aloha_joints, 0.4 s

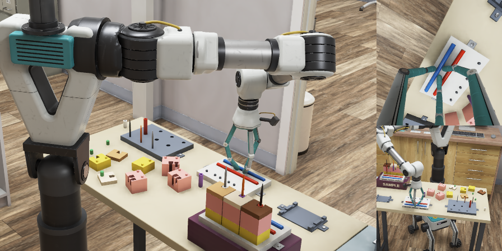R joints 90 75 -118 97 -94 62 58, 427 -416 29, 0 0 -100, -82 57 0, 19, tips 0 -16 199, 13 8 199, -14 8 199. Torso joints 467. Base. Camera -1150 -524 902, 89 16 -42, 19 -98 3
[1.571, 1.300, -2.059, 1.689, -1.639, 1.084, 1.018, 0.11, 0.000, -0.016, 0.199, 0.013, 0.008, 0.199, -0.014, 0.008, 0.199, 0.467, 0.000, 0.000, 0.000]

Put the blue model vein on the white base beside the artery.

[1.571, 1.300, -2.059, 1.690, -1.639, 1.084, 1.019, 0.16, 0.000, -0.020, 0.200, 0.018, 0.010, 0.200, -0.018, 0.010, 0.200, 0.467, 0.000, 0.000, 0.000]
